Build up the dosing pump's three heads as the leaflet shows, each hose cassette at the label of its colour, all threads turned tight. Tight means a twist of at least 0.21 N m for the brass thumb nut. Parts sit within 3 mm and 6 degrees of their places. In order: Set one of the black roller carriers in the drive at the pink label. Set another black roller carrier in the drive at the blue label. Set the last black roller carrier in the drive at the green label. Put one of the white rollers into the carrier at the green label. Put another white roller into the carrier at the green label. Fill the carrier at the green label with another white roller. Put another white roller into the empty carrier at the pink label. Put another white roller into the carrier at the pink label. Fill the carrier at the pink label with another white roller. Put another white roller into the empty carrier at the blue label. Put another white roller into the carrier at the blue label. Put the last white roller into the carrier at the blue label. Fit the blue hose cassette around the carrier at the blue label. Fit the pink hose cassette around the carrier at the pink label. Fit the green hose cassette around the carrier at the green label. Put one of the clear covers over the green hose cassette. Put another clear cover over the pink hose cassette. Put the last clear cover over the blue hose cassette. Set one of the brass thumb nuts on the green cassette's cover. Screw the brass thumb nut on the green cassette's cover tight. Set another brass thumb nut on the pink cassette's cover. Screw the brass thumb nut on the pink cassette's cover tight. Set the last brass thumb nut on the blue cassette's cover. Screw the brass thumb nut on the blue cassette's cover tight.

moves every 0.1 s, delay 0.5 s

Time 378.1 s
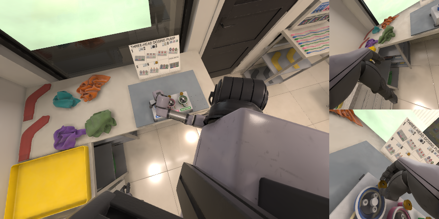C570 R486703343499600500463500593018t511529623i522561626m505561625r488542556l473539552e568648283 L462675193500600500578500437096t515512623i526395624m505394625r484394622l460398603e558635160

Rt513529489
R501500499500502500500
hold
hold
R501500499499514500500t514529489m500485493
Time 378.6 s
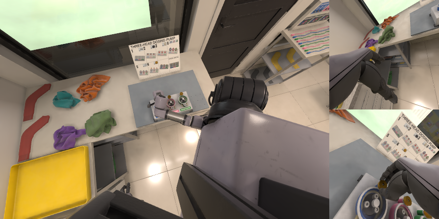C570 R486703343500600500478500598018t510528623i522561626m505561625r488543556l472540551e564648281 L462675193500600500578500437096t515512623i526395624m505394625r484394622l460398603e558635160

R501500499499524500500
R500500498500520499500
hold
Rt514530488
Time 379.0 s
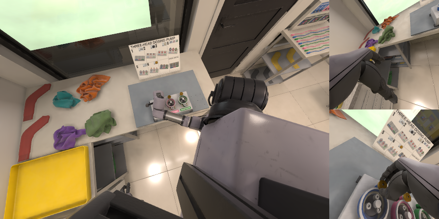C570 R486703344500600501484499599018t510528623i522561626m505561625r488543556l472540551e563649281 L462675193500600500578500437096t515512623i526395624m505394625r484394622l460398603e558635160

hold
hold
R499500498499514500500
R499500498499525500500t515530488
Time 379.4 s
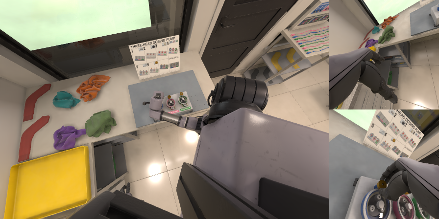C570 R486703344500600501506499600018t512528623i522561626m505561625r488543556l472540551e558649280 L462675193500600500578500437096t515512623i526395624m505394625r484394622l460398603e558635160

R497500498500520500500i498479492m500489495
R495500499500509501500i498478491m500494497
hold
Ri498477490m500496498
R493499501
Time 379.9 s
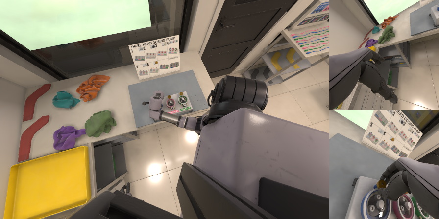C570 R487703343500600500512500599018t513528623i522563626m505559624r488543556l472540551e556649280 L462675193500600500578500437096t515512623i526395624m505394625r484394622l460398603e558635160

hold
Rt510520493i498482493m500498499
Rt504507498i499494498m500499499
Rt500499500i500501500m500500499
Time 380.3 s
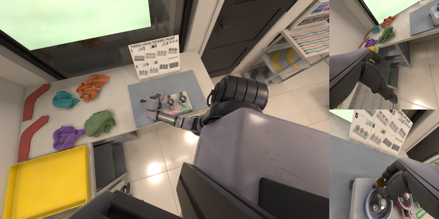C570 R488703343501600500530500596014t514530623i522563626m505554622r488543556l472540551e552650280 L462675193500600500578500437096t515512623i526395624m505394625r484394622l460398603e557635160

Rm500500499
Rt501500500m500500499
Rt501500500i500500499m500501500
Rt501498500i500502500m500502500
Rt502494500i501506499m500509501r500499503l500499502
Rt502490501i501509500m500516502r500498506l500499504
Rt501493501i501507500m500517502r500498507l500499504
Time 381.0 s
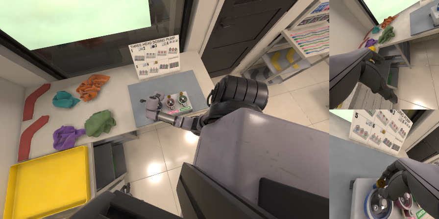C570 R487703343501600500530500595018t513528623i522566626m505556622r488543556l472540551e551650280 L462675193500600500578500437096t515512623i526395624m505394625r484394622l460398603e557635160

Rt500498501i500503500m500510501r500499505l500499504
Rm500501500r500499504l500499504
Ri500499500m500497500l500499503
Rl500499502
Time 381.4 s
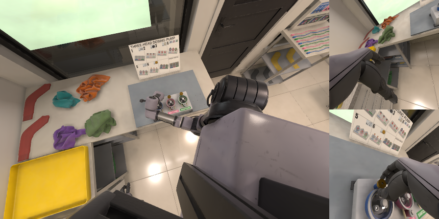C570 R487703343500600500530500595025t514525623i522569626m505562623r488542557l472540552e551650280 L462675193500600500578500437096t515512623i526395624m505394625r484394622l460398603e558635160

hold
hold
hold
hold
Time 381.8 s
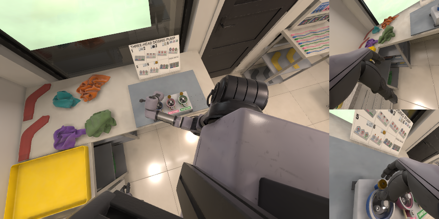C570 R486703343500600500530500595042t515519625i523575625m505577625r489540564l473538557e551650281 L462675193500600500578500437096t515512623i526395624m505394625r484394622l460398603e558635160

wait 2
R500498500t500499500i500501500m500501500
R500488500t500495500i500505500m500505500
R501477500t500492500i501508500m500508500
R506476498t500490500i501510500m500510500
R512481497500498500500t500489500i501510500m500511500
R518487495500492500500t500489500i501511500m500511500
R522490494500487500500t500489500i501511500m500511500
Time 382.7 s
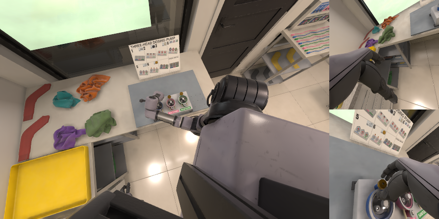C570 R486702343500600500530500595040t515519625i523574626m505574625r489540566l473537559e551650281 L462675193500600500578500437096t515512623i526395624m505394625r484394622l460398603e558635160

R529490491500483500500t500489500i501510500m500510500
R535490490500481500500t500489499i501510499m500510500
R538489489500481500500t500491498m500510500
R539489489500480500500i501505499
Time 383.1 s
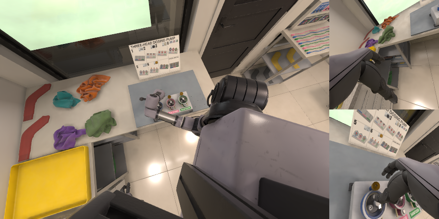C570 R489694342500600500529500596062t515508625i524586626m505586625r489540566l473537559e553650279 L462675193500600500578500437096t515512623i526395624m505394625r484394622l460398603e558635160

R539489489500480500500t500497499
R539489489500481500500
R539489489500481500500
R537489489500482500500
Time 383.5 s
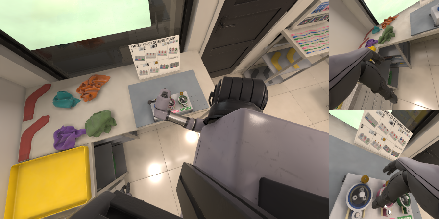C570 R500689339500600500507500600092t515493625i525600625m505600625r489540566l473537559e570647276 L462675193500600500578500437096t515512623i526395624m505394625r484394622l460398603e558635160

R530491491500485500500
R522494493500489500500
R511497497500494500500
hold
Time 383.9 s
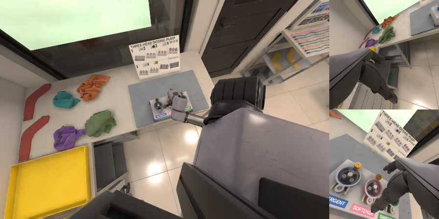C570 R516685335500600500479500598096t515488623i526605624m505606625r489540566l473537559e596635275 L462675193500600500578500437096t515512623i526395624m505394625r484394622l460398603e558635160

hold
hold
hold
hold
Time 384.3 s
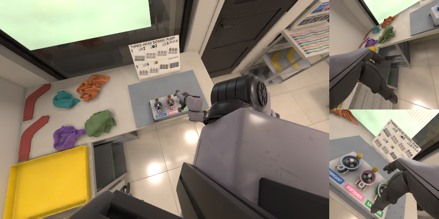C570 R529681331500600501457500590096t515488623i526605624m505606625r489540566l473537559e616618281 L462675193500600500578500437096t515512623i526395624m505394625r484394622l460398603e558635160

hold
hold
hold
hold
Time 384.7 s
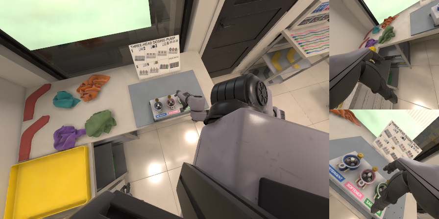C570 R530680331500600500456500590096t515488623i526605624m505606625r489540566l473537559e617616283 L462675193500600500578500437096t515512623i526395624m505394625r484394622l460398603e558635160

hold
hold
hold
hold
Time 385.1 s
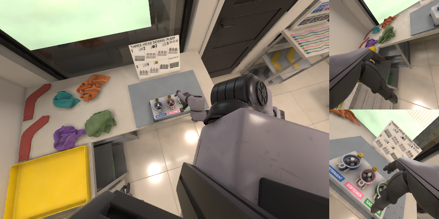C570 R530681331500600500456500590096t515488623i526605624m505606625r489540566l473537559e617616283 L462675193500600500578500437096t515512623i526395624m505394625r484394622l460398603e558635160

hold
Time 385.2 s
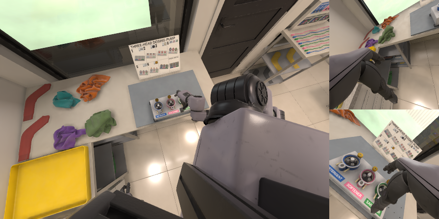C570 R530681331500600500456500590096t515488623i526605624m505606625r489540566l473537559e617616283 L462675193500600500578500437096t515512623i526395624m505394625r484394622l460398603e558635160

hold
hold
hold
hold
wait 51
done
